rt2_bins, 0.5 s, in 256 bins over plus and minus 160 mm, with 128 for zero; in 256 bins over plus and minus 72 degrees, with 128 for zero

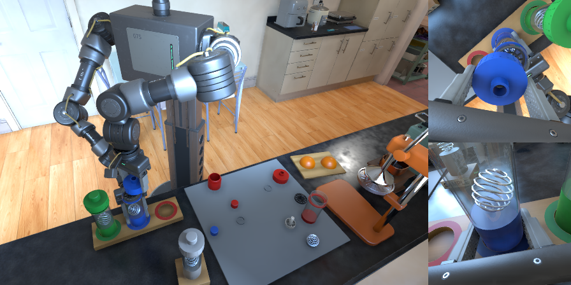R 552 123 41, 66 67 -34, 72 -70 0, 56. L 543 140 229, -1 0 -100, -14 -99 0, 68. Base. Camera 945 514 835, -73 -22 -65, -34 94 5

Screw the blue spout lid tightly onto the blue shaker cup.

0 128 128 128 128 128 128 148 135 116 125 129 128 137 112 128 128 128
